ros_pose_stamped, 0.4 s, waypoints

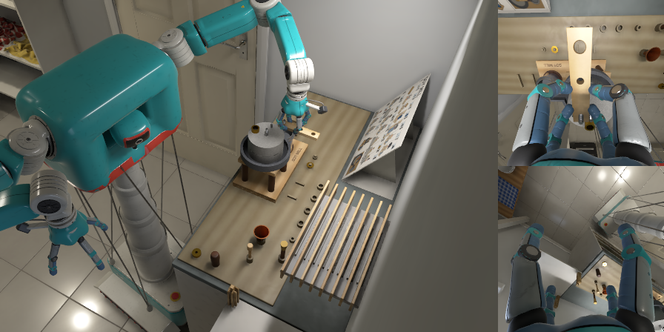R 328 -360 372, 0 0 -100, 0 100 0, 126, tips 0 -73 123, 72 0 123, 0 72 123, -72 0 123. L 453 349 298, 0 0 -100, 81 -59 -1, 34, tips 0 23 122, 25 0 122, 0 -24 122, -24 0 122. Base. Camera 952 -543 1279, -39 52 -76, 79 61 1
right_pose: {position: {x: 0.3280, y: -0.3602, z: 0.3721}, orientation: {x: 0.000, y: -1.000, z: -0.001, w: 0.002}}
right_gripper: {position: 0.1261}
right_thumb: {thumb_x: 0.0000, thumb_y: -0.0726, thumb_z: 0.1232}
right_index: {index_x: 0.0724, index_y: 0.0000, index_z: 0.1233}
right_middle: {middle_x: 0.0000, middle_y: 0.0724, middle_z: 0.1233}
right_ring: {ring_x: -0.0724, ring_y: 0.0000, ring_z: 0.1233}
left_pose: {position: {x: 0.4532, y: 0.3491, z: 0.2975}, orientation: {x: -0.890, y: -0.455, z: 0.001, w: 0.003}}
left_gripper: {position: 0.0342}
left_thumb: {thumb_x: 0.0000, thumb_y: 0.0233, thumb_z: 0.1225}
left_index: {index_x: 0.0250, index_y: 0.0000, index_z: 0.1224}
left_middle: {middle_x: 0.0000, middle_y: -0.0243, middle_z: 0.1225}
left_ring: {ring_x: -0.0240, ring_y: 0.0000, ring_z: 0.1222}
base: {forward: 0.0000, left: 0.0000, turn_left: 0.000}

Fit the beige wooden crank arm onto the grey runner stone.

right_pose: {position: {x: 0.3278, y: -0.3602, z: 0.3721}, orientation: {x: 0.000, y: -1.000, z: -0.001, w: 0.002}}
left_pose: {position: {x: 0.4260, y: 0.3600, z: 0.3044}, orientation: {x: -0.993, y: -0.120, z: 0.000, w: 0.003}}
left_gripper: {position: 0.0193}
left_thumb: {thumb_x: 0.0000, thumb_y: 0.0131, thumb_z: 0.1179}
left_index: {index_x: 0.0100, index_y: 0.0000, index_z: 0.1164}
left_middle: {middle_x: 0.0000, middle_y: -0.0088, middle_z: 0.1158}
left_ring: {ring_x: -0.0088, ring_y: 0.0000, ring_z: 0.1156}
